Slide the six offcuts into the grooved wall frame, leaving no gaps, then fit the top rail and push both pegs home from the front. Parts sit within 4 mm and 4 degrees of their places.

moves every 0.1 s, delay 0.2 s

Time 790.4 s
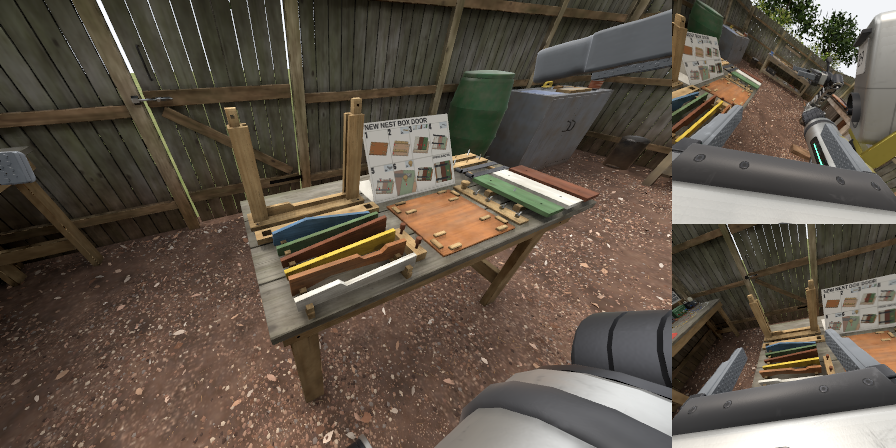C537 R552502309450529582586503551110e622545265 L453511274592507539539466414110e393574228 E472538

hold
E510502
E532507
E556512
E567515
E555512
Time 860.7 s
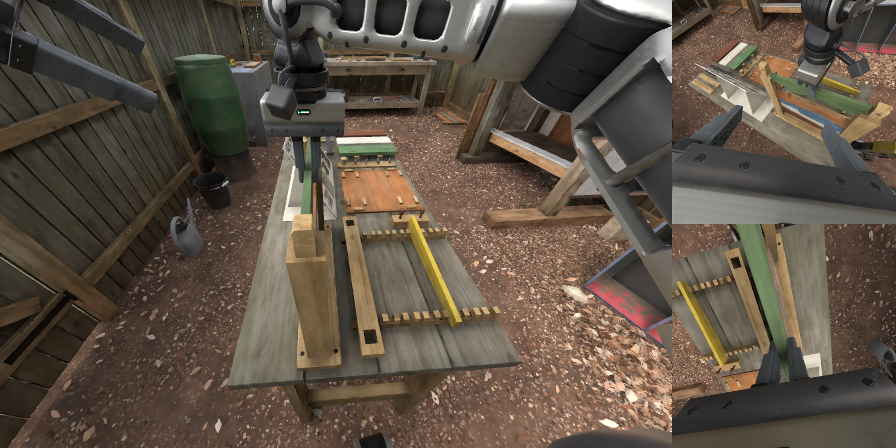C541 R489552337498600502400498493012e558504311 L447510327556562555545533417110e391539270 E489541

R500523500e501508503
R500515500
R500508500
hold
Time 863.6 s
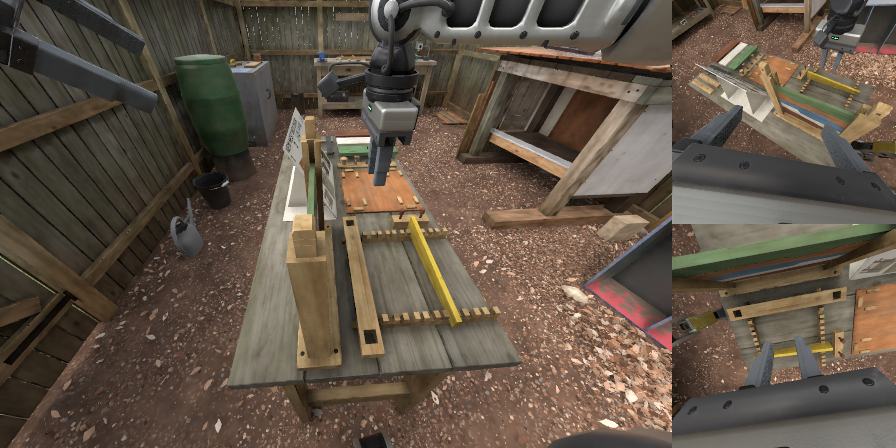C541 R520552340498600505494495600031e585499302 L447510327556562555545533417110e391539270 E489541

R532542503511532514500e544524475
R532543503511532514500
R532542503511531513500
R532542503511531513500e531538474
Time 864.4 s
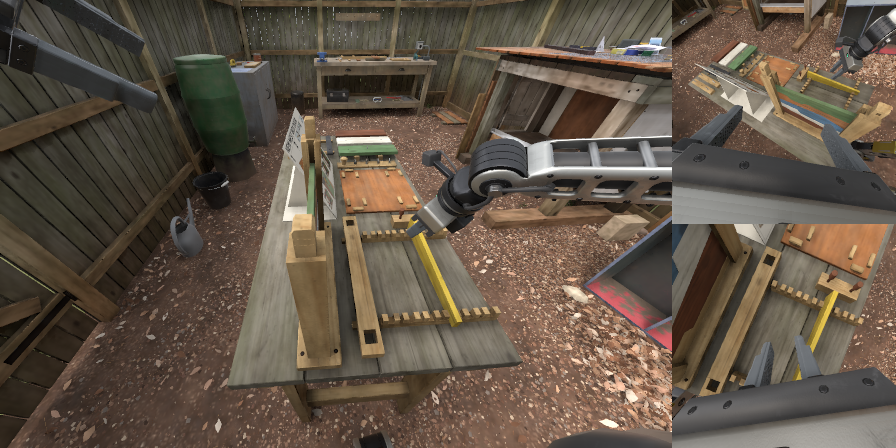C541 R549589343484586549585487551031e619526279 L447510327556562555545533417110e391539271 E489541

R525529502509523509500
R519521502507517507500e503513493 Le500500499
R513513501504511505500e502510495
R507508501502506503500
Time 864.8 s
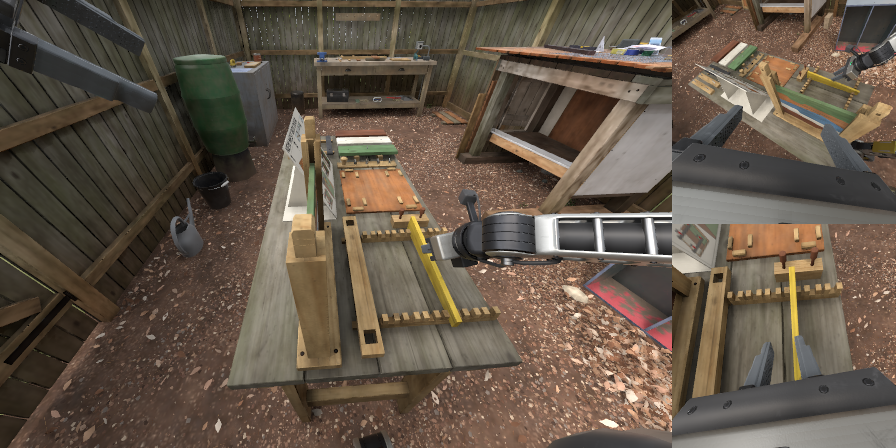C541 R560602343492577563598496518031e622532275 L447510327556562555545533417110e391539270 E489541

hold
hold
hold
R500503502
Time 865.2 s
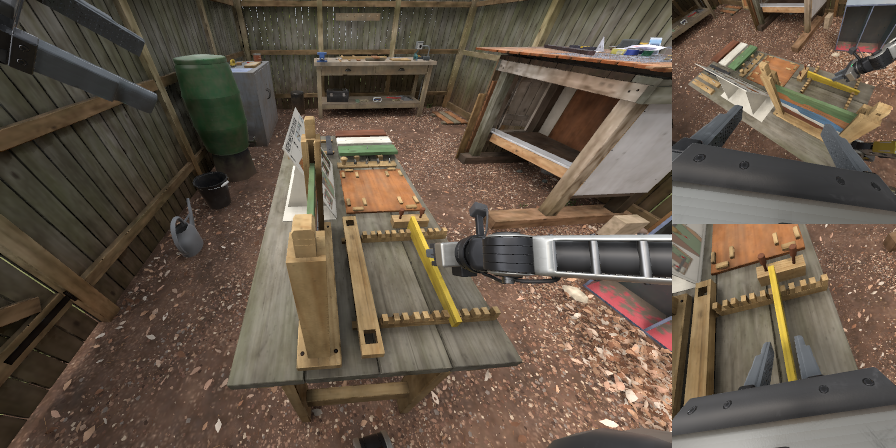C541 R564606344495574567600501507031e623534273 L447510327556562555545533417110e391539271 E489541

R500507506
R499512511
R498516516
R498519518
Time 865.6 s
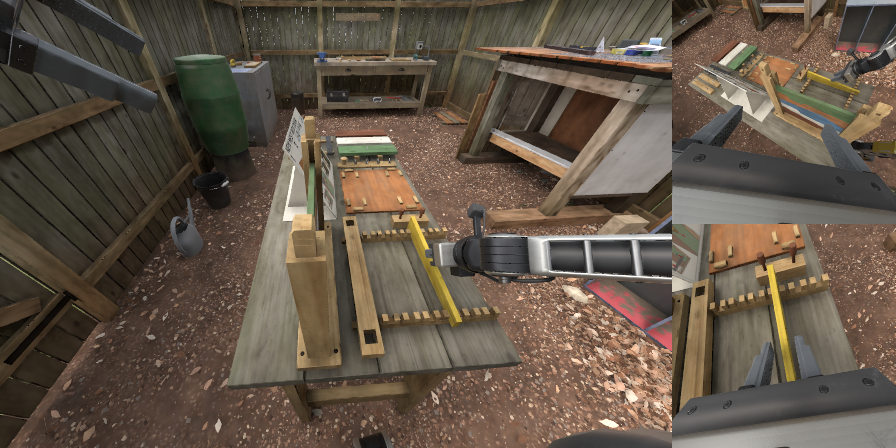C541 R564608345495574567600500507031e622535275 L447510327556562555545533417110e391539271 E489541

R498518517
R499514512
R499509508500501500500
hold
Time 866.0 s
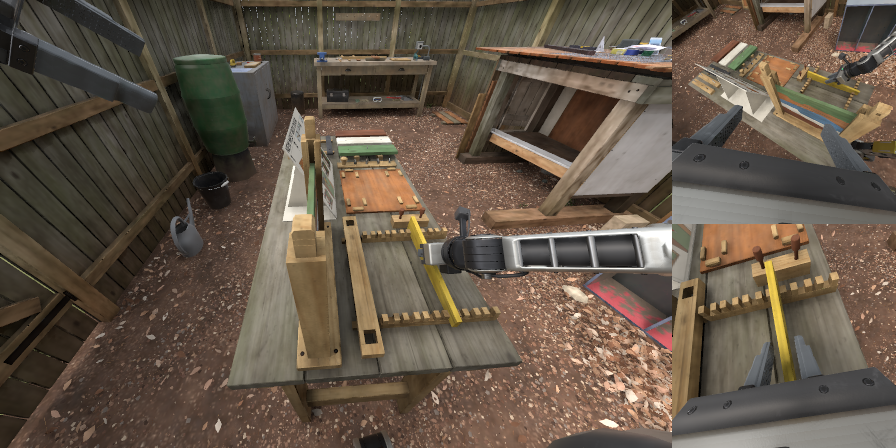C541 R563616353495574567600500507031e618537282 L447510327556562555545533417110e391539271 E489541

hold
hold
R500500500501500500470
hold
hold
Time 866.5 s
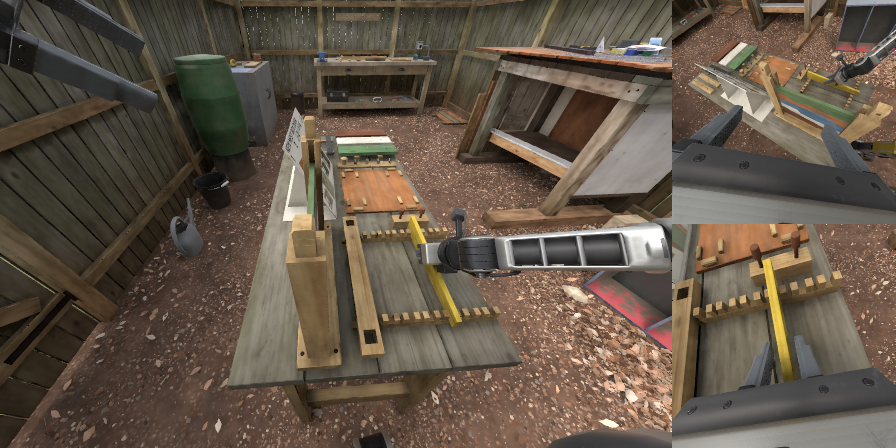C541 R563617354495574567600500507031e616538284 L447510327556562555545533417110e391539271 E489541

hold
R500493500
R500481500
R496467500
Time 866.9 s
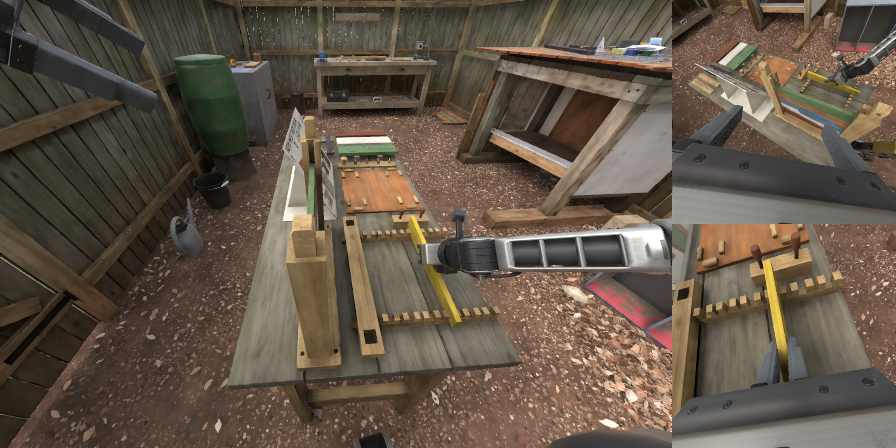C541 R563617354495574568600500507012e616538284 L447510327556562555545533417110e391539271 E489541

R490457499499500500500
R481452499e500485502
R473453499499500500500e494484510 Le499499499
R469455498499499499500e490484515
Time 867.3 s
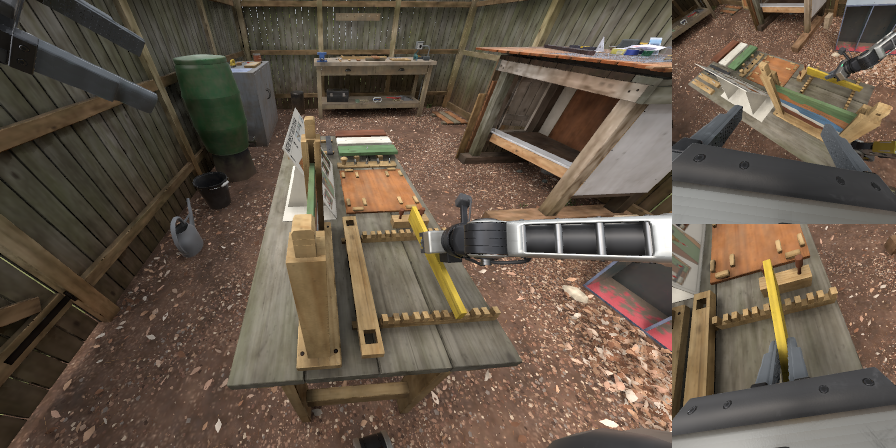C541 R561605354495574567600500506012e618534281 L447510327556562555545533417110e391539271 E489541

R468456498e486484518
R467455498498500500500e483481520
R467455498e480480521
R468455498499500500500e478478520
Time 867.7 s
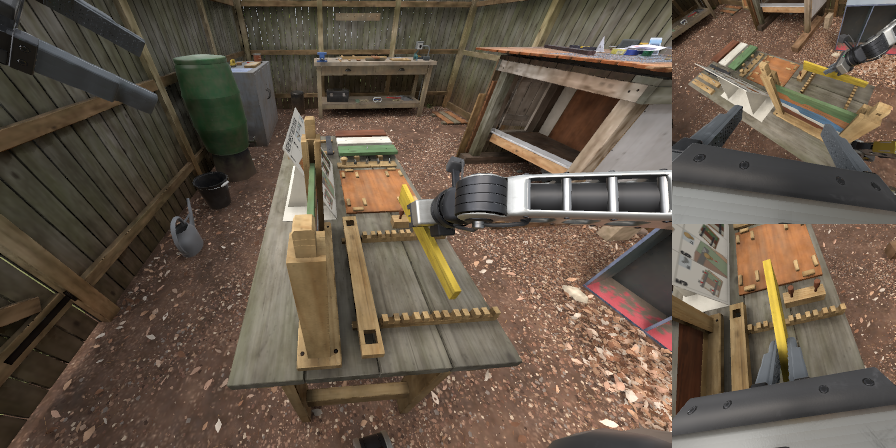C541 R549585353496575566600500507012e615527287 L447510327556562555545533417110e391538270 E489541

R468456498499500500500e478476518
R468456498499500500500e475475517
R468455498499500500500e473474515
R468455498499500500500
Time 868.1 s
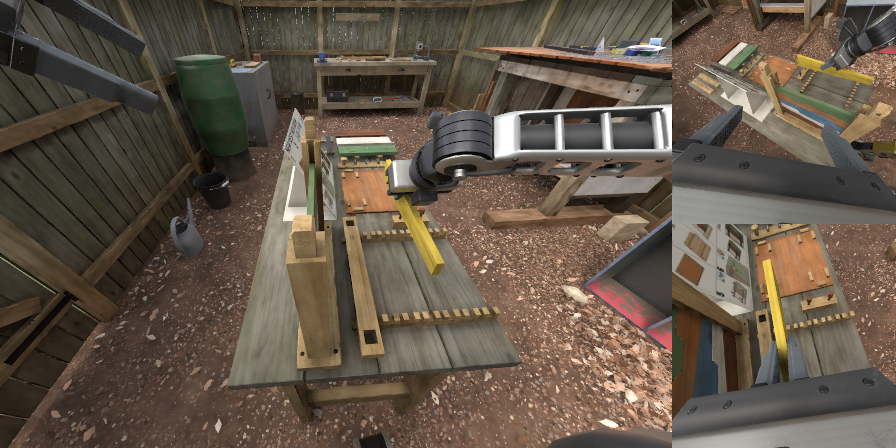C541 R535566352496576564600500507012e606518295 L447510327556562555545533417110e391539270 E489541

R467455498499500500500
R467456498499500500500
R468457498499500500500
R468462498499499500500
